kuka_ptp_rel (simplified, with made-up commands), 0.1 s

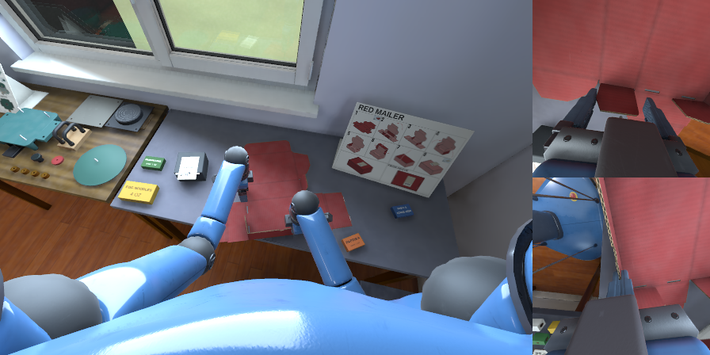R joints -19 -11 114 1 -103 -75, 347 -119 69, 0 1 -100, 100 8 0, 2. L joints -17 18 78 0 -95 -68, 524 75 57, 1 0 -100, -100 -8 -1, 84. Torso joints 717. Base. Head -2 59. Camera 94 -2 867, 51 -2 -86, -4 -100 0

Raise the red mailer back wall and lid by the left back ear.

R: PTP_REL {A1 -0.01, A2 -0.05, A3 0.07, A4 0.00, A5 0.00, A6 0.01}
R: GRIP(0.4)
L: PTP_REL {A1 -0.44, A2 -1.24, A3 2.95, A4 -0.01, A5 -1.69, A6 0.44}
L: GRIP(83.7)
